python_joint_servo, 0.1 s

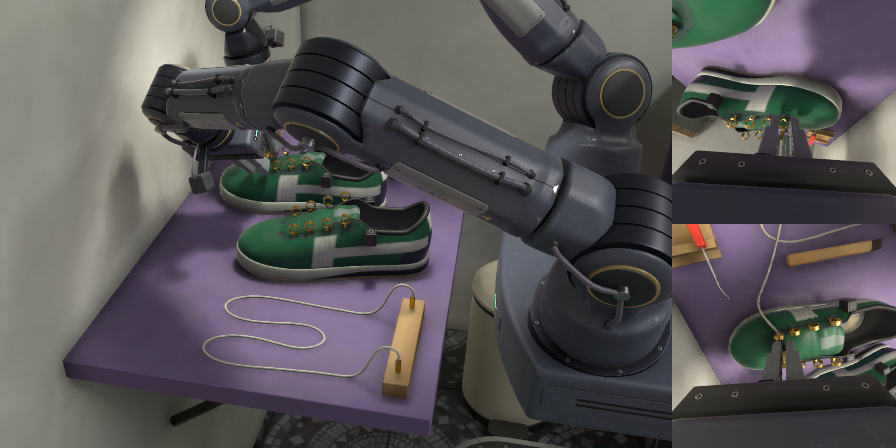R joints -23 53 -27 65 3 80 -78, 551 -141 95, -21 2 -98, -97 12 21, 5. L joints -5 65 24 58 2 67 -74, 557 -84 87, -24 -64 -73, 97 -13 -21, 13. Torso joints 472. Base. Camera 210 913 645, 18 -82 -54, -98 -22 0
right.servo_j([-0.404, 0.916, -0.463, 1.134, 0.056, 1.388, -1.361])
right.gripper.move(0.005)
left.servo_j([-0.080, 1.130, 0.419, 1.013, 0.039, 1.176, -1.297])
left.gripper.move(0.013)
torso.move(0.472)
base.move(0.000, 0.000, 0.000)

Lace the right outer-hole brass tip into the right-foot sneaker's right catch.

right.servo_j([-0.379, 0.910, -0.438, 1.152, 0.095, 1.357, -1.369])
right.gripper.move(0.000)
left.servo_j([-0.077, 1.136, 0.418, 1.026, 0.038, 1.159, -1.302])
